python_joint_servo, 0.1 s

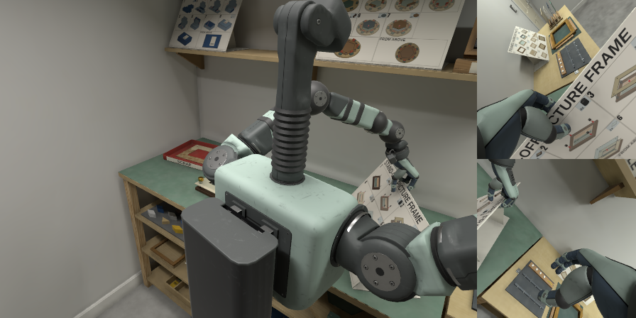R joints 170 52 26 113 53 -15 -43, 481 -320 1225, 0 0 -100, 100 9 0, 41, tips 12 13 105, 20 66 105, 5 66 105, -8 34 55. L joints 129 -12 24 68 -1 -38 -30, 575 -47 1106, -13 17 -98, -60 77 21, 13, tips 13 -25 105, 20 -50 106, 5 -51 105, -9 -34 56. Torso joints 827. Base. Camera -354 -323 1617, 59 68 -43, 75 -66 -1
right.servo_j([2.969, 0.900, 0.456, 1.968, 0.921, -0.263, -0.752])
right.gripper.move(0.041)
right.move_thumb(0.012, 0.013, 0.105)
right.move_index(0.020, 0.066, 0.105)
right.move_middle(0.005, 0.066, 0.105)
right.move_ring(-0.008, 0.034, 0.055)
left.servo_j([2.248, -0.204, 0.422, 1.195, -0.012, -0.669, -0.523])
left.gripper.move(0.013)
left.move_thumb(0.013, -0.025, 0.105)
left.move_index(0.020, -0.050, 0.106)
left.move_middle(0.005, -0.051, 0.105)
left.move_ring(-0.009, -0.034, 0.056)
torso.move(0.827)
base.move(0.000, 0.000, 0.000)

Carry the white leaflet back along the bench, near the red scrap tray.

right.move_thumb(0.012, 0.012, 0.105)
right.move_ring(-0.008, 0.034, 0.056)
left.servo_j([2.249, -0.203, 0.422, 1.197, -0.012, -0.669, -0.524])
left.gripper.move(0.006)
left.move_thumb(0.013, -0.030, 0.105)
left.move_index(0.020, -0.050, 0.105)
left.move_middle(0.005, -0.046, 0.105)
